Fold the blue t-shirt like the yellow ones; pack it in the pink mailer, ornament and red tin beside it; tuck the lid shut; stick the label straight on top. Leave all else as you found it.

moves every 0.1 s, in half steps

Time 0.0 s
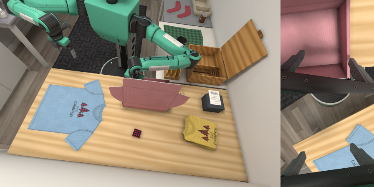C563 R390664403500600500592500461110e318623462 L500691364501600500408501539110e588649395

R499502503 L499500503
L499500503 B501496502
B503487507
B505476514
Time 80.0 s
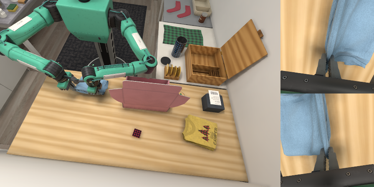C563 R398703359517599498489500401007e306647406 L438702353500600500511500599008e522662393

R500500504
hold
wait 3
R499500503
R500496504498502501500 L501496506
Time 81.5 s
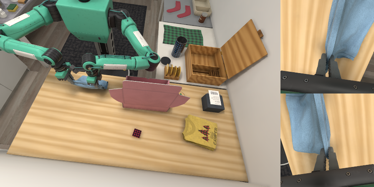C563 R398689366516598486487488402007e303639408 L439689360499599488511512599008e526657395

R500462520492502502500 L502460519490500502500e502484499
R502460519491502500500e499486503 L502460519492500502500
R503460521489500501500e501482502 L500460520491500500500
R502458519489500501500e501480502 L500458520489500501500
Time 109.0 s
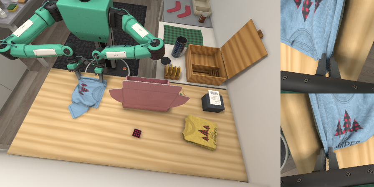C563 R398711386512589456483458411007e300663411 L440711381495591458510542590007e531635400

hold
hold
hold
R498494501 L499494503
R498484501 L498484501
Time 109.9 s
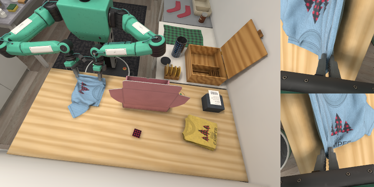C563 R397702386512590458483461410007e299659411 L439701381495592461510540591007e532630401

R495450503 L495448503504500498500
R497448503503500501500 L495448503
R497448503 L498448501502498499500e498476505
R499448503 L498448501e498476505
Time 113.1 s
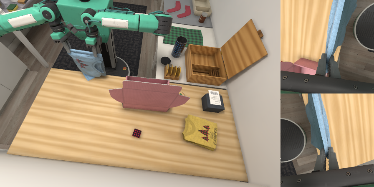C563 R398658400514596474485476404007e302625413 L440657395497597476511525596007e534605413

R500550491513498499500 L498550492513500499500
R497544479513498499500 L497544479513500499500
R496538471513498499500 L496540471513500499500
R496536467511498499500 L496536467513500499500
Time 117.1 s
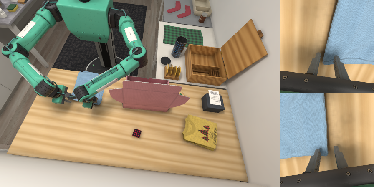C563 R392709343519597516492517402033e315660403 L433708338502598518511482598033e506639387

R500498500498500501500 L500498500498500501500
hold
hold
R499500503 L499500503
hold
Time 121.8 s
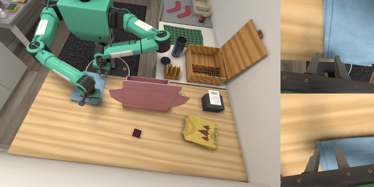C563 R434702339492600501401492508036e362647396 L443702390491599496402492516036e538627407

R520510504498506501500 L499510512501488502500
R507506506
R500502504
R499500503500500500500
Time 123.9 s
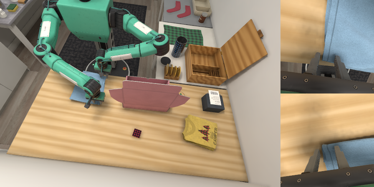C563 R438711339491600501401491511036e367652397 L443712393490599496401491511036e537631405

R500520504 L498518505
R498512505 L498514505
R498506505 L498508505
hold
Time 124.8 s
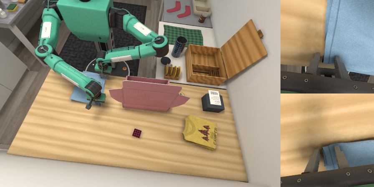C563 R438715339491600501401491511036e368654397 L443715393490599495401491511036e537633404

R498506505 L497506503
R497506503 L497506503
R497508503 L499506503
L499506503
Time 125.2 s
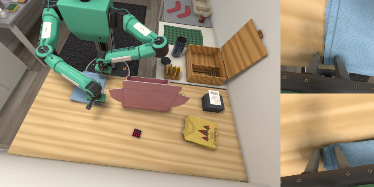C563 R438716339491600501401491511036e368655397 L443716393490599495401491511036e536634404

L499506503
R495506504500500500493 L495508503500500500494
R494506505 L493508503
R492504506499500498491 L490506502500500500487
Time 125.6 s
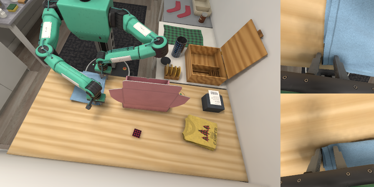C563 R437716339491600501401491511024e368655397 L442716393491599495401491511024e536634403

R491504504 L486504504
R489506505499500498490 L486504502501500502490
R489506505500500500490 L488504503501500502490
R491506504502500499495 L490502502500500500494
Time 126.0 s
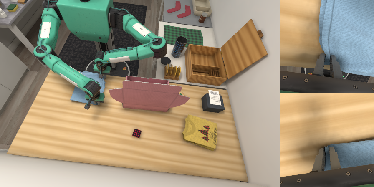C563 R436716339491600501401491511009e365655397 L440716393491599496401491511009e534634402

R489504505 L488504503
R489506505 L488504503500500500495
R489506505 L491504504
R491506504
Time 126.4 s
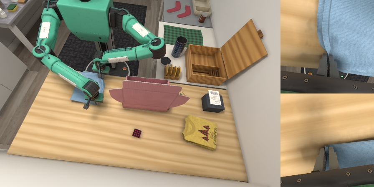C563 R434716340491600501401491511009e364655396 L439716393491599496401491511004e532634401

hold
hold
R495500504 L496500502
R495496504 L496494502
R496490502 L497486503
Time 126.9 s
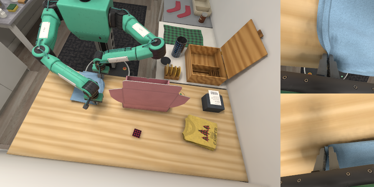C563 R434715339491600501401491511008e363655396 L438716393491599496401491511004e532634401

R497480503 L497478503
R495472504 L497472503
R494470505497500499495 L496470502
R493470503 L495470503
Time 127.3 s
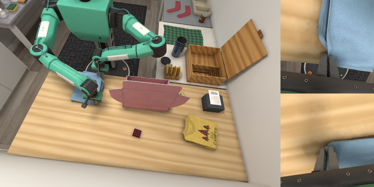C563 R433710339492600501401492511005e362652396 L438710393491599496401491511004e532631402

R491470504 L490470502499500498500
R488470503 L490470502
R486470504501500497500 L488470503499500498500
R486472504 L486470504501500497500e481484491
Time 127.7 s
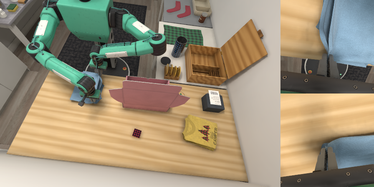C563 R431704339492600500401492511004e359648396 L436703393492600495401492511004e531627402

R486472504501500497500 L486472502500500496500
R486476504499500498500 L486476502
R486480504499500498500 L488482503
R489484505499500498500 L491486504499500498500
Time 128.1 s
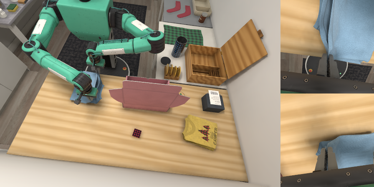C563 R429698339494600500401494511004e356646396 L434698394494600495401494511004e528623401

R494490505 L493490503
R495496504
hold
hold
hold
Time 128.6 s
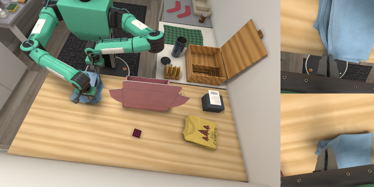C563 R428697340494600500401494511004e355645396 L433697394494600495401495511004e527622401

hold
R494494505499500498500 L493494503
R486486504 L486486504
R478476506501500497500 L478476506499500498500
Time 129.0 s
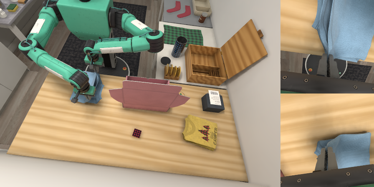C563 R426695340495600500401495511004e353644396 L432694394494600495401495511004e526621400

R474470505501500497500 L474470505
R465464505 L465464505501500497500
R459460508499500498500 L459462506501500497500
R455462508500500496500 L454462506498500496500
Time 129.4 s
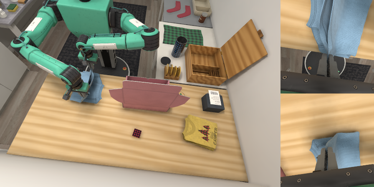C563 R419687341497600500401497511004e345641396 L424686394496600495401497511004e519616398

R452466507 L452466507498500496500e448482482
R449470508501500497500 L449472508e443484482
R447474509499500498500 L449476508501500497500
R446478507499500498500 L446478507
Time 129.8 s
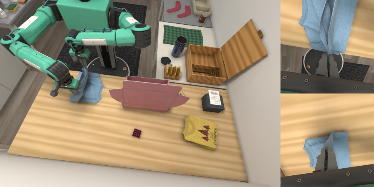C563 R408680342499600500401499511004e334638398 L414680395499600495401499511004e507610396

R444482508501500497500 L444480508499500498500
R444482508500500496500 L444482508498500496500
R444484508 L444484508
R444486508499500498500 L443488506499500498500
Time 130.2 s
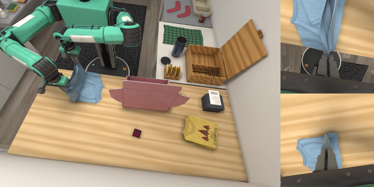C563 R396676343501600499401501511004e323637401 L402676396501600495401501511004e494607394

R444490508501500497500 L443490506499500498500e438502489
R442494507501500497500 L442494509499500498500e437504492
R442498507 L442498509499500498500e437510492
R444504508499500498500 L442504509499500498500e436516490
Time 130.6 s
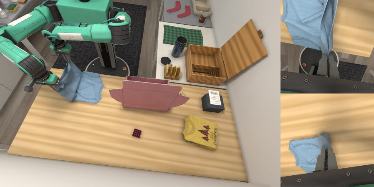C563 R383675344503600500401503511004e312638405 L389675398503600494401503511004e480604393

R444506508 L443508506499500498500e436518490
R444510508501500497500 L444510508
R444514508500500496500 L444512508499500498500
R446516507 L446516507
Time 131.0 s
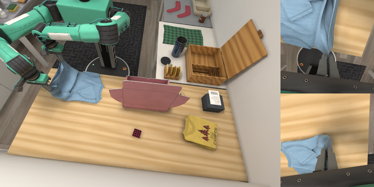C563 R370678345505600499401505511004e302640410 L376677399504600494401505511004e466605393

R446516507499500498500 L446518507499500498500
R448518506499500498500 L449520508499500498500
R449522508 L449522508499502498500
R451526507501500497500 L451526507499502498500e442528503
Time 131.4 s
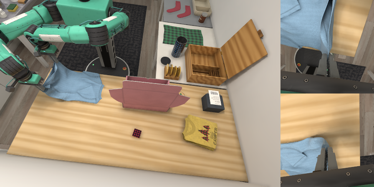C563 R358682346507600499401507511004e293643415 L365682400506600494401507511004e453609394

R452528507500500496500 L454528506499500498500
R457532507 L457532507499500498500
R459538506499500498500 L459538506499500498500
R462542504499500498500 L463542506499500498500
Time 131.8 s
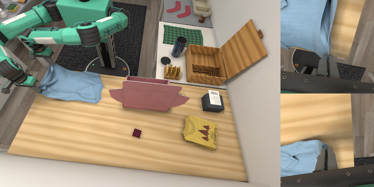C563 R348690347509600499401509511004e285648421 L355689401508599494401509511004e442613396

R465544505498500496500 L466544507499500498500
R469548505 L471550504498500496500
R474550505501500497500 L476552505
R481554502500500496500 L480554505499500498500e466546503
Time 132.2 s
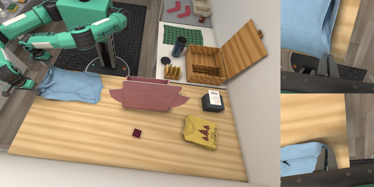C563 R342700348512599499401512511004e281653426 L348700401511599493401512511004e433620397

R484554503 L484552503499500498500e469544504
R488548503499500498500 L488548503499500498500e474544501
R493542503499500498500 L493542503499500498500e479544498
R496532502 L499534503e486536498
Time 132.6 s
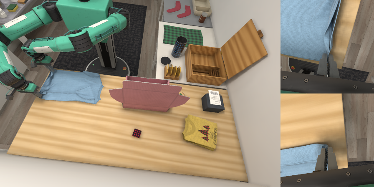C563 R339710348513599498402514511004e279658428 L346710401513599493402514511004e427626399

R499522503499500498500 L501522502
R501510502 L501510502500500500500
hold
hold
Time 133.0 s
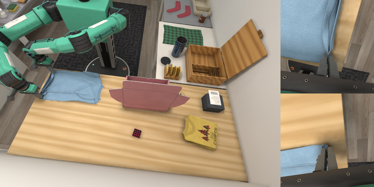C563 R338713348514599498402514511004e278659429 L345712401513599493402514511004e426628399

hold
hold
R503500503
R505500502 L505500502
R505500502
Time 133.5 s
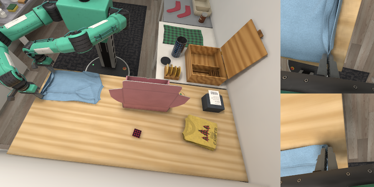C563 R339713348514599498402514511004e279659429 L346712401513599493402514511004e426627399

L505500502
hold
hold
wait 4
R499500503500500500510 L499500503500500500510
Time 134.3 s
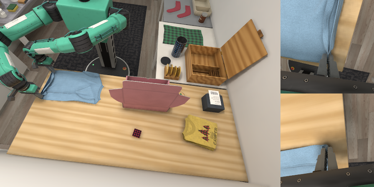C563 R339713348514599498402514511004e279659428 L346712401513599493402514511004e427627398

R493502503500500500520 L495500504500500500521
R486500504501500502500 L489498505
R482498504500500504504 L485498505500500504504
R480496505499500507500 L480496505502500508500
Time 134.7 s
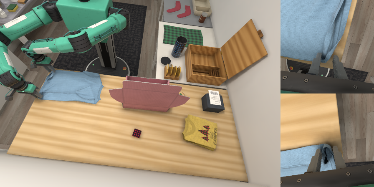C563 R335712348512599498401512511028e278659429 L343712402511599494401512511029e425628399

R480494505500500509500 L479492503500500509500
R480488505502500510500 L479488503500500509500
R482486504502500508500 L482486504500500509500
R493490503501500506500 L491492504501500506500
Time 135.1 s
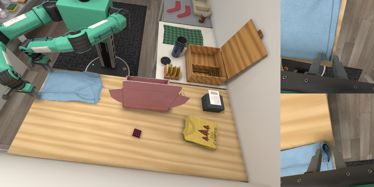C563 R331710348506600499401506511028e277657430 L338709402505600494401506511029e425628399

R499496503499500503503 L500498504501500502503
hold
hold
hold
hold
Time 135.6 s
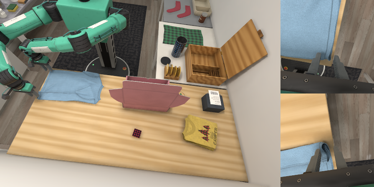C563 R331710348506600499401506511031e277657430 L338709402505600494401506511032e425628399

R503488503 L503488501500500504500
R503476503501498502500 L504472500501500506503
R504464500500494504503 L512458497501500506500e524490489
R504460500500488504505 L522452494501502506500e534482487
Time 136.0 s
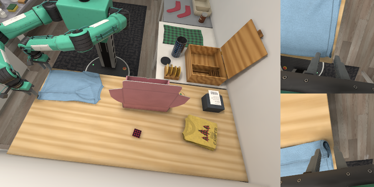C563 R331704348504600499400504508031e277654429 L340703401501600495401502511035e428625398

R506466499502480504500 L542454485503510505500
R510478498502472504506 L558462478503520501503
R511488499501468502500 L568472471504526498500
R509492500501468502506 L568478471504530498500
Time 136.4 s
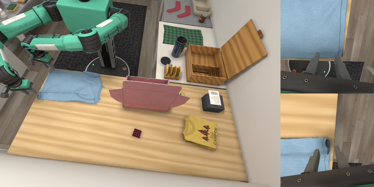C563 R332700347502600501401502487038e279652427 L352695396499600497404500527038e441620393

R507492501501468502500 L570484470504530498500
R509494500501468502500 L570488470504532498500e564514477
R509498500501468502500 L571494467504532498500e566512481
R509500500500468500500 L570496465502532499503
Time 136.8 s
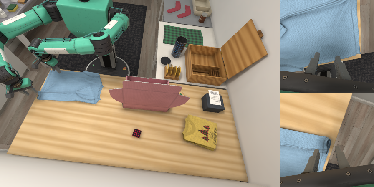C563 R334699347500600502407501463038e281651426 L367692388499600500413500549038e457620389

R506500499500468500503 L569500464502532499500
R506500499500470500500 L569500464504532498500
R506500499500470500500 L568502462502532499500
R507502501502470499500 L566504463502532499500
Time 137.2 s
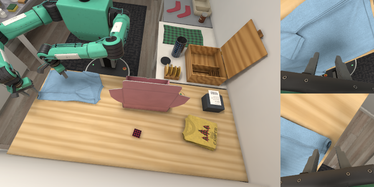C563 R335699346500600502418501442041e281651425 L381692379500600501427499569041e472623386

R507502501502472499500 L562504463503532501500e552524494
R506502499502474499500 L559502462503532501503
R504502500502472499503 L559502462502532499500
R505504502500472500500 L561506461502532499500
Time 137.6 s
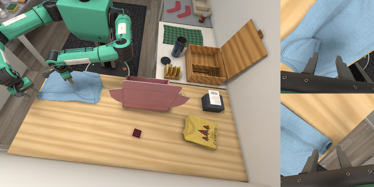C563 R336699346500600504432503426044e283651424 L394693371501600503446497584044e484625386

R505504502499472498500 L560506459501534502500
R507504501501472497500 L559506457501534502500
R505504502502472499500 L559506457501532502500
R505504502502472499500 L559508455503532501500e527524501
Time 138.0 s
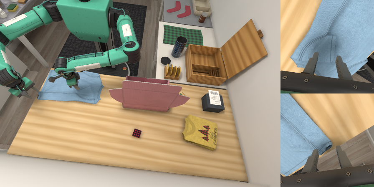C563 R337700346501600505449504414044e283652423 L407694361500600505469495595044e495629386

R505504502502470499500 L559510451503532501500
R507506501501468497500 L556514450501532502500
R507510501501468497500 L555522448501532502500
R507512501502470499500e524504480 L554528446500532500500
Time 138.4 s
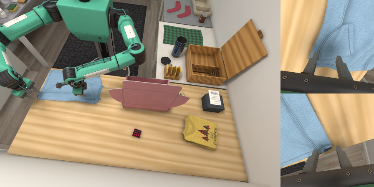C563 R338702345501600506471506404044e284653422 L419698349500600507493493600044e503633387

R505512502500472500500 L546528452500528500500
R505510502499476498500 L539526460501524502500
R503508503501482497500 L526522470501518502500
R503506503502488499500 L519514478498512501500
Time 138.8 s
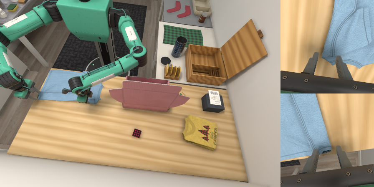C563 R338704345501600507487507401044e285652422 L426703340501600507509493599044e506638388

R502504504500494500500 L509506491498506501500
L504502500
hold
hold
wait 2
